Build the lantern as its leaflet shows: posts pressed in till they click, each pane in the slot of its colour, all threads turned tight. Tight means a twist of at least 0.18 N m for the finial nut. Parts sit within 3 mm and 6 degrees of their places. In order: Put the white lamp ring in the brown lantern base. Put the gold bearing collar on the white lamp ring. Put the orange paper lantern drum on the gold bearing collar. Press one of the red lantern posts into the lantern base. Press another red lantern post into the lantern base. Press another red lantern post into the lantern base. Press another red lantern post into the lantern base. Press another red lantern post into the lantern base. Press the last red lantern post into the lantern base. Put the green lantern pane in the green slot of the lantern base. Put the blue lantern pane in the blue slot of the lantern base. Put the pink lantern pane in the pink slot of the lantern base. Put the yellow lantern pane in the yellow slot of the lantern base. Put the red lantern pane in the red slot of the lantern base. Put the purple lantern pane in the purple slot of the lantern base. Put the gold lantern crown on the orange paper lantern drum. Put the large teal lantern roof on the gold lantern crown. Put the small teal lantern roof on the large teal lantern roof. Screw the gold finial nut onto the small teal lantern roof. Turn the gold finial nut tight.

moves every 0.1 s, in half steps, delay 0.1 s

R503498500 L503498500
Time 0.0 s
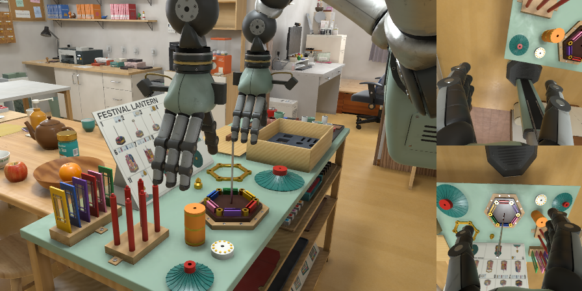C519 R522558458499600500460500408126t500425645i523574647m500574647r477574647e562464518 L490551389500600501541499591126t500576645i523426647m500426647r477426647e517450323

hold
L500498497500498500500
L498496494501494501500
L494492490501488501500
L491490484503484503500e509500486
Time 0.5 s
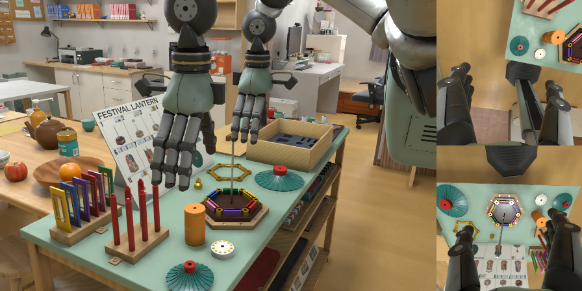C519 R522558458499600500460500408126t500425645i523574647m500574647r477574647e562464518 L490551388500600501538499593126t500576645i523426647m500426647r477426647e517450322

L488490481503482503500e513500481
L487490477504478502500e516502478
L483488472505474503500e517504474
L482486468507470502500e519506467
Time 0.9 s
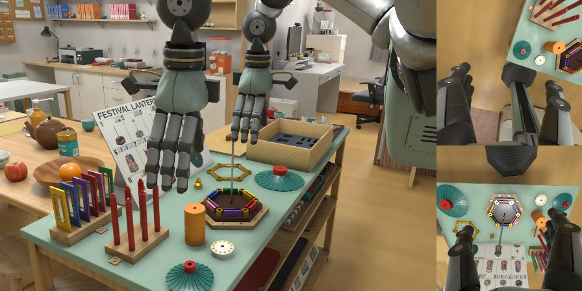C519 R522558458499600500460500408126t500425645i523574647m500574647r477574647e562464518 L486549384498600504523496597126t500576645i523426647m500426647r477426647e520451318

L481486463507466502500e521508466
R503500500 L483488462508462501500e524512463
L483490462510460502500e524516460
L483492459511458501500e525520456
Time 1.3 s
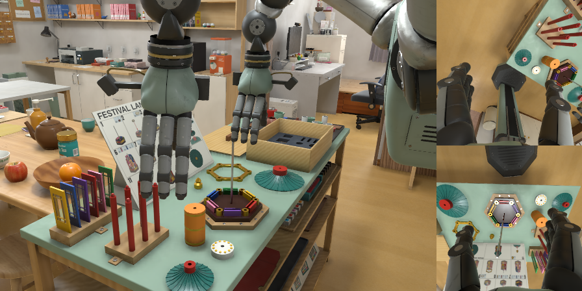C519 R522558458499600500460500408126t500425645i523574647m500574647r477574647e562464518 L482547375495599510496490599126t500576645i523426647m500426647r477426647e525453309

L484494458514456498500e525524456
L487496458514454495500e527530455
L490500461516452494500e524536458
L492504464517452493500e523540456
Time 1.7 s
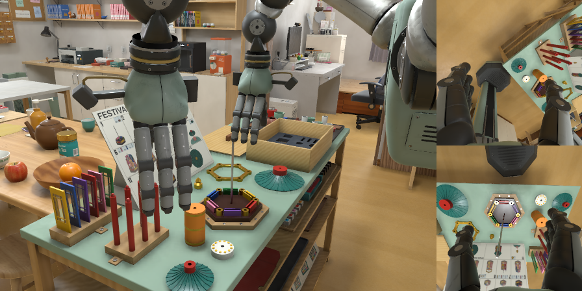C519 R522558458499600500460500408126t500425645i523574647m500574647r477574647e562464518 L478546366493598519463480591126t500576645i523426647m500426647r477426647e532459299

L495510470518452490500e520544459
L497516476519452488500e517552461
L500520482521454484500e512558463
L502522490521454481500
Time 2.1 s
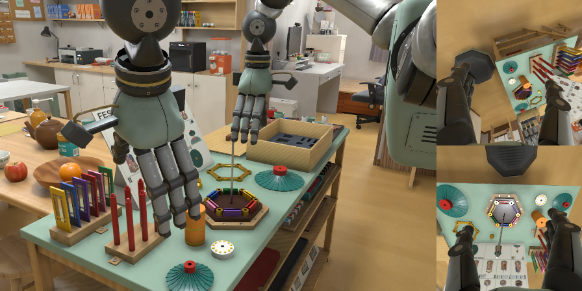C519 R522558458499600500460500408126t500425645i523574647m500574647r477574647e562465518 L476549360492595531431472567126t500576645i523426647m500426647r477426647e538470288

L503526500523456480500
L504530510521458479500e497572476
L504532520520460474500e487576482
L507534532520464472500e479572492
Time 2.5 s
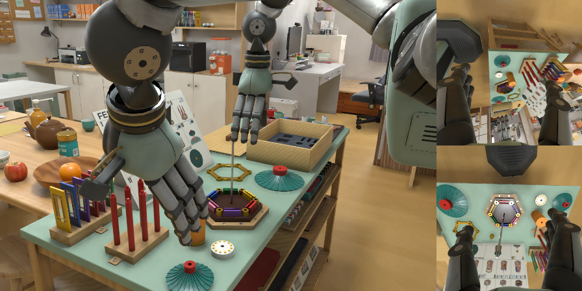C519 R522558458499600500460500408126t500425645i523574647m500574647r477574647e562464518 L476554360494590543412475539126t500576645i523426647m500426647r477426647e539484282

L509532540520468472500e478576496
L511530552517472471500e469576504
L512528559513476470500e459564514
L513526566511478467500
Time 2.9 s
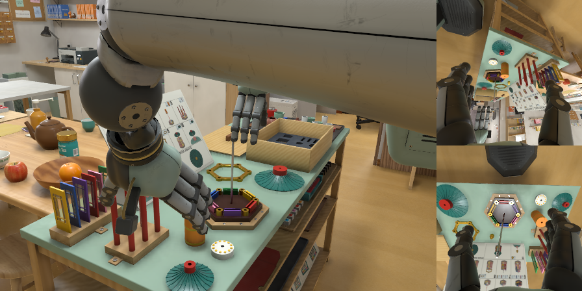C519 R522558458499600500460500408126t500425645i523574647m500574647r477574647e562465518 L477562371502582557401495511126t500576645i523426647m500426647r477426647e535500281

Re499500498 L515524572509480468500e452556527
L517518573505482469500e447544531
L518514578500484470500e442536540
L521514575496488471500e442528546
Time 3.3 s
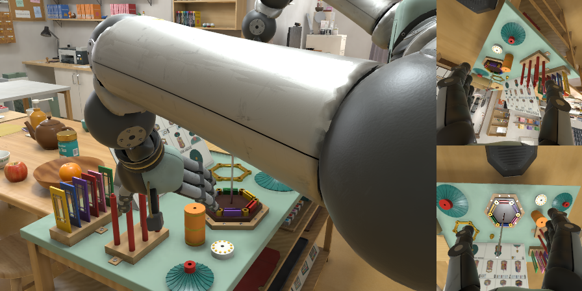C519 R522558458499600500460500408126t500425645i523574647m500574647r477574647e562464518 L480567386513577563402520496126t500576645i523426647m500426647r477426647e524511286

L522510571493490474500e442518549
L521506567490490477500e443502550
L522506561486492478500e447494555
L519504555484492482500e445488556
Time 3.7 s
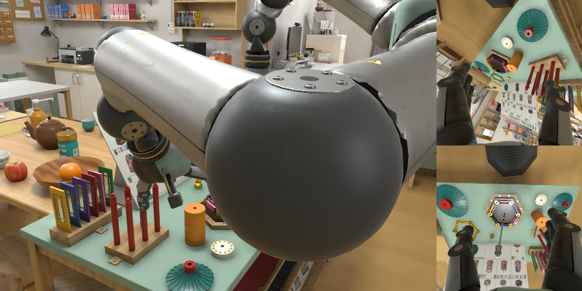C519 R522558458499600500460500408126t500425645i523574647m500574647r477574647e562464518 L484569401523577560408538487126t500576645i523426647m500426647r477426647e512514296

L517504549480490486500e450478558
L514504541477490489500e452466558
L511502530476490491500e460462554
L506502522475488496500e467456553
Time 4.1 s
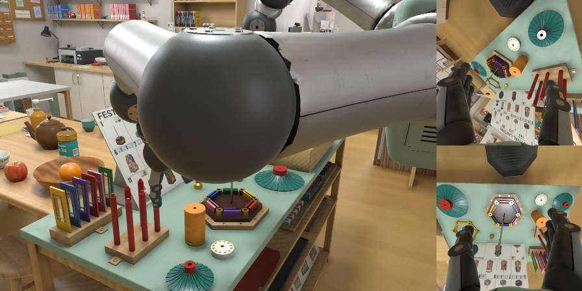C519 R522558458499600500460500408126t500425645i523574647m500574647r477574647e562464518 L487571411529582549415545474126t500576645i523426647m500426647r477426647e501509308

L500500516473486500500e470454551
L496500511472484501500e474450555
L491498505473484503500e480448553
L486496499476484506500e487446546
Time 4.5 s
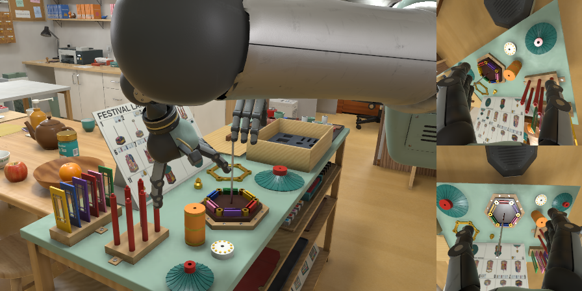C519 R522558458499600500460500408126t500425645i523574647m500574647r477574647e562464518 L486572414526590534419540456126t500576645i523426647m500426647r477426647e494500318

L483494493477484507500e492446542
L482490489475482508500e495446542
L480488486477482510500e498450540
L478488484480482510500e502450536
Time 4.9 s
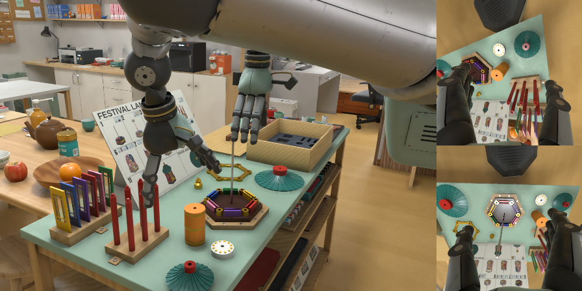C519 R522558458499600500460500408126t500425645i523574647m500574647r477574647e562464518 L481571412518596520425526440126t500576645i523426647m500426647r477426647e492488327

L477486483482484510500e505452530
L477486483484484512500e505458527
L478486482487486512500e507464523
L480484483488486511500e507468523
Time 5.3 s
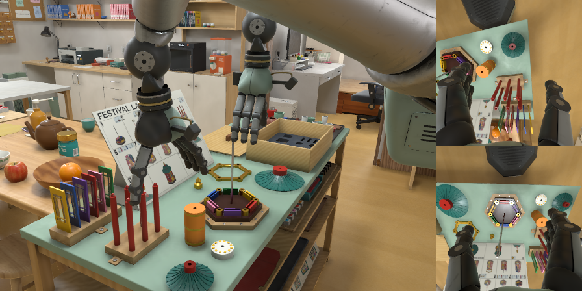C519 R522558458499600500460500408126t500425645i523574647m500574647r477574647e562464518 L476569408510599510431514429126t500576645i523426647m500426647r477426647e493478333

L482484486490488509500e506472522
L487486488491490508500e506476519
L489488491493492507500e505482514
L492492491495494504500e502490511
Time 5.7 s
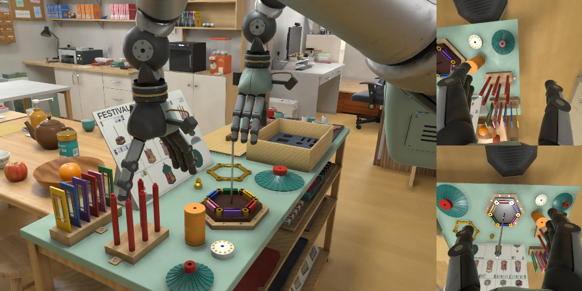C519 R522558458499600500460500408126t500425645i523574647m500574647r477574647e562464518 L472566404502600503437504422126t500576645i523426647m500426647r477426647e495471336

L495494494497496503500e501492510
L500496497
hold
hold
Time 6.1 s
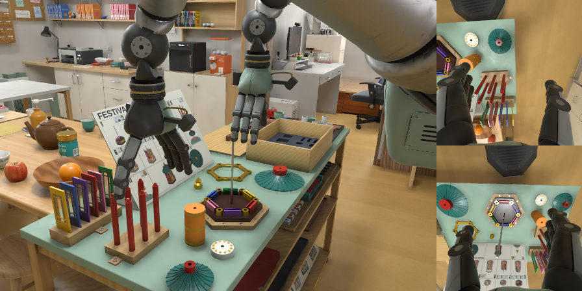C519 R522558458499600500460500408126t500425645i523574647m500574647r477574647e562464518 L470565403501600500440500420126t500576645i523426647m500426647r477426647e496469337

hold
hold
hold
L506498500
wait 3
B500499503
B499494511
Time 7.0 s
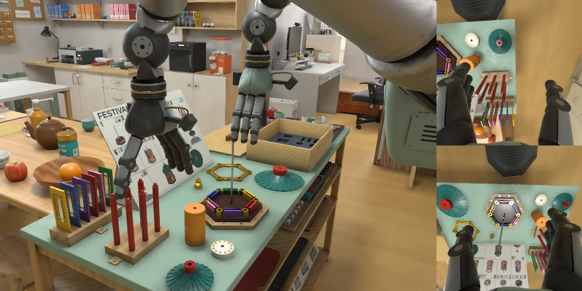C519 R522558458499600500460500408126t500425645i523574647m500574647r477574647e562464518 L471565403500600500440500420126t500576645i523426647m500426647r477426647e496469337

B497486524
B496478538
B496472550
B495467560
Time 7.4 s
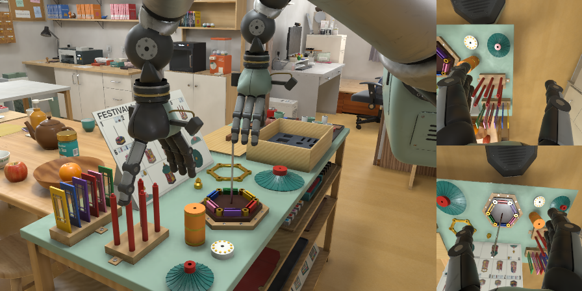C519 R521558456499600500466500406126t500425645i523574647m500574647r477574647e558464519 L474565398501600500445501416126t500576645i523426647m500426647r477426647e504469334

B494463566
B494460571
B495459573
B495460573
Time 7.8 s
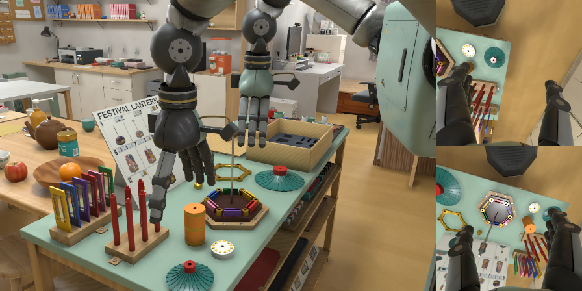C519 R521558452499600500485500401126t500425645i523574647m500574647r477574647e544464520 L487565385500600500463501407126t500576645i523426647m500426647r477426647e528469328

L501498502 B495462570
B495465563
B496470554
B496475545
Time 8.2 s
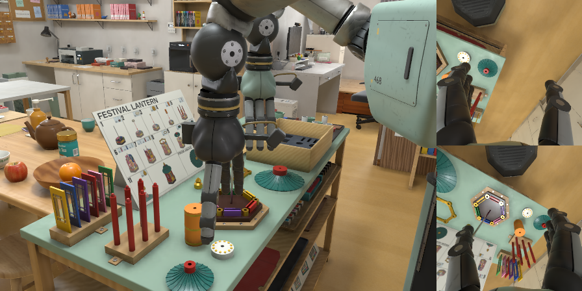C519 R522558447499600500506500400126t500425645i523574647m500574647r477574647e530464518 L502565375500600500483500401126t500576645i523426647m500426647r477426647e555469328

B497482532
B498490519
hold
hold
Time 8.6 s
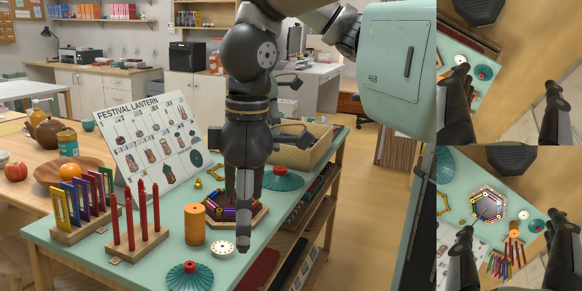C519 R522558445499600500516500401126t500425645i523574647m500574647r477574647e523464517 L510565371500600500493500400126t500576645i523426647m500426647r477426647e567469329

hold
hold
hold
hold
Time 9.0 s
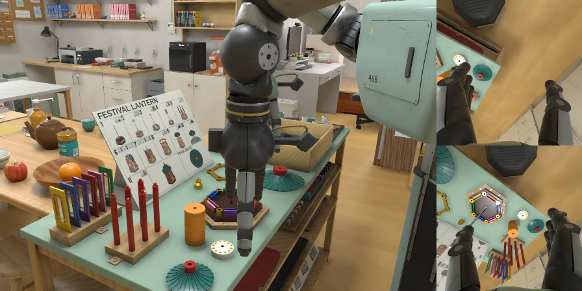C519 R522558444499600500517500401126t500425645i523574647m500574647r477574647e523464516 L510565370500600501493501400126t500576645i523426647m500426647r477426647e568469329

Ri500504499r500504499
Ri500512494r500512494
Ri500518490r500518490
Ri500518490r500518490
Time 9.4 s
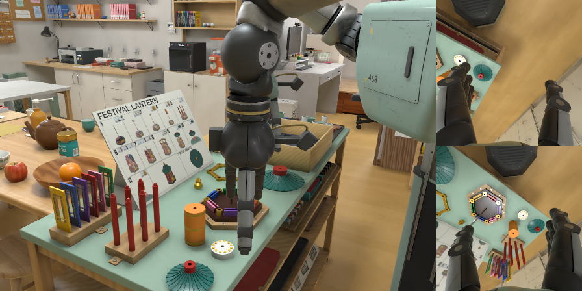C519 R523558445499600500517500401126t500425645i523578645m500574647r477578645e523464517 L510565370500600500493500400126t500576645i523426647m500426647r477426647e568469329

Ri500514491r500514491
Ri500512491r500512491
Ri500506495r500506495
Ri500508493r500503497
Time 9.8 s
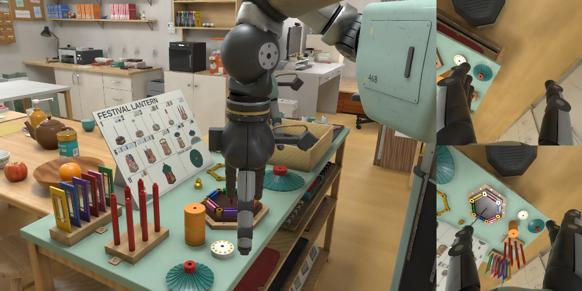C519 R522558445499600500517500401126t500424645i523596635m500574647r477596635e523464517 L510565370500600500493500400126t500576645i523426647m500426647r477426647e568469329

Rt500501500i500505496m500499500r500505496
R502502500t500505500m500496500
R500506500t500508500m500492500
R495516495500498500500t500510500m500490500
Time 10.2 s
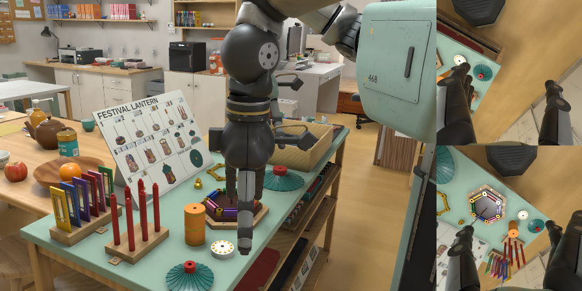C519 R522558445499600500517500401126t500426645i523602630m500572647r477601630e523464516 L510565370500600500493500400126t500576645i523426647m500426647r477426647e568469329

R488530490t500511500m500490500
R481550480500496500500t500509500m500490500
R474568471500494500500t500507499m500489499
R467584464500494500500t500506499m500489499
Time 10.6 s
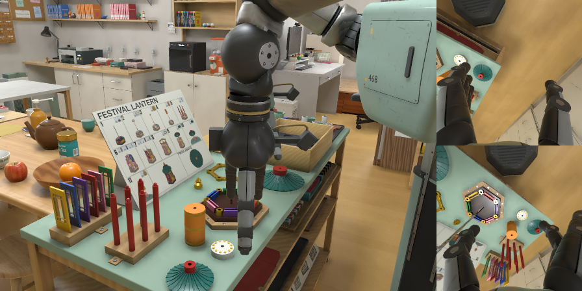C519 R520565442500600500519500402104t500438646i523602629m500560647r477602630e520469512 L510565370500600500493500400126t500576645i523426647m500426647r477426647e568469329

R462598461500494500500t500506500m500489500e474558443
R462602459498494500500t500507500m500490500e479560438
R462600461498494502500t500508500m500494500
R463592465498492502500t500509500m500495500
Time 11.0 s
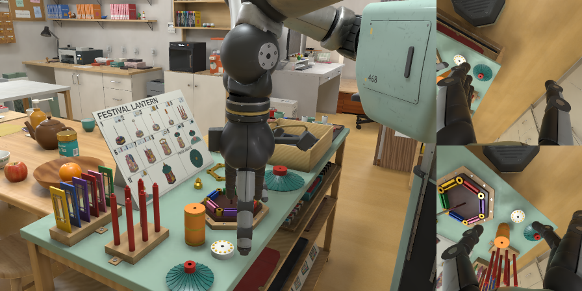C519 R511586433501600500523500403085t500444645i523602629m500547647r477602630e515481500 L510565370500600500493500400126t500576645i523426647m500426647r477426647e568469329

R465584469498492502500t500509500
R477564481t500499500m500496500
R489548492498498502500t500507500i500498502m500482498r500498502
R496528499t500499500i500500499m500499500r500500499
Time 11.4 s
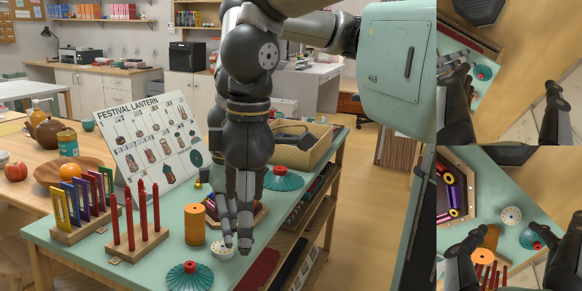C519 R505602426500600500527500404073t500452645i523602629m500543647r477602630e513494489 L510565370500600500493500400126t500576645i523426647m500426647r477426647e568469329

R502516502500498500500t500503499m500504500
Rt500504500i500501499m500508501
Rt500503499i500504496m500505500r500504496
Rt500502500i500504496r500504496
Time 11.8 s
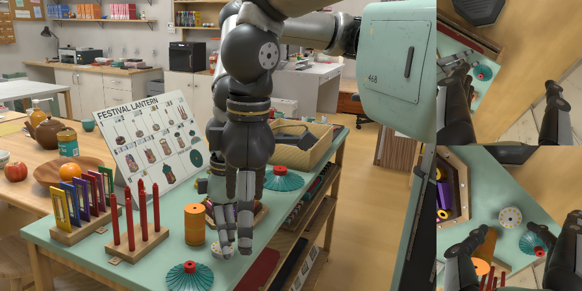C519 R504608425500600500529500404069t500454645i523599632m500540646r477599632e513497488 L510565370500600500493500400126t500576645i523426647m500426647r477426647e568469329

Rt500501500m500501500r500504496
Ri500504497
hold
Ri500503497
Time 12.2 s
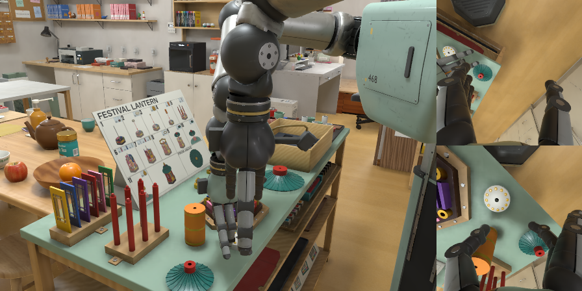C519 R504608425500600500529500404068t500456645i523600631m500542646r477599633e513497488 L510565370500600501493501400126t500576645i523426647m500426647r477426647e568469329

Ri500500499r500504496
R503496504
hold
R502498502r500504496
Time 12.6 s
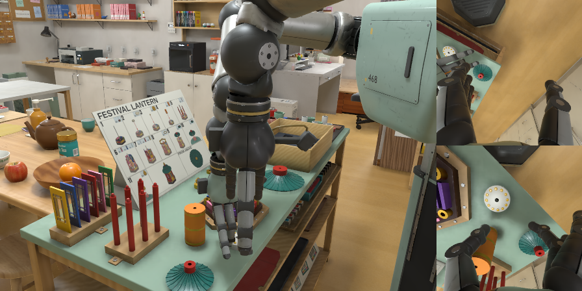C519 R504608425500600500529500404068t500456645i523602629m500542646r477598633e513497488 L510565370500600501493501400126t500576645i523426647m500426647r477426647e568469329

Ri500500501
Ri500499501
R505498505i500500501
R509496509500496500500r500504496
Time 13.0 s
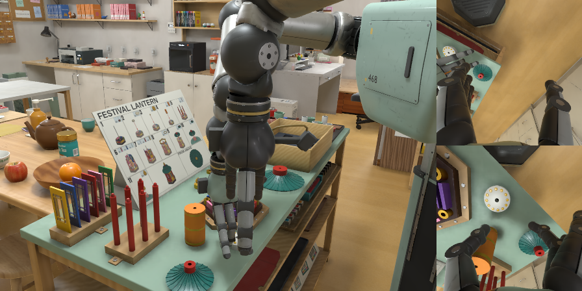C519 R504608425500600500529500404068t500456645i523602630m500542646r477598633e513497488 L510565370500600501493501400126t500576645i523426647m500426647r477426647e568469329

R514496514498486500500e501488506
R517500518498472500500
R519504520500454500500
R523508519500440500500r500504496
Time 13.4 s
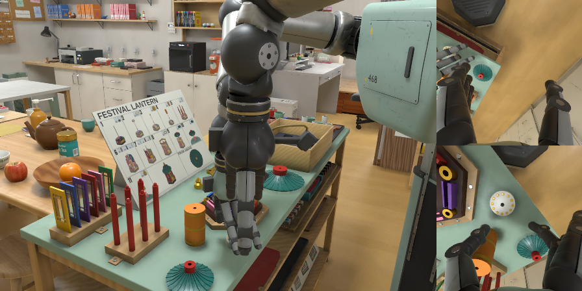C519 R507608428500600500543500410068t500456645i523603629m500542646r477598633e513494490 L510565370500600501493501400126t500576645i523426647m500426647r477426647e568469329

R523510521500432500500
R521510521500434498500
R517506518498448498500e502486502
R512504512498464500500r500504496
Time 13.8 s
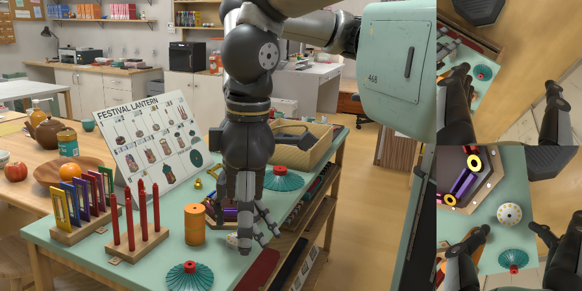C519 R511611432500600500580500440068t500456645i523602629m500542646r477597634e513492491 L510565370500600501493501400126t500576645i523426647m500426647r477426647e568469329

R509502507500478500500
R507500503500490500500
R502498502
Rr500504497
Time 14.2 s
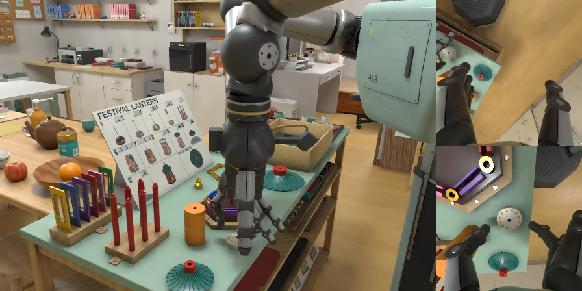C519 R512611433500600500588500452068t500456645i523602629m500542646r477597634e514490491 L510565370500600501493501400126t500576645i523426647m500426647r477426647e568469329

hold
hold
R503516504r500504496
R503534504
R502536502r500504497
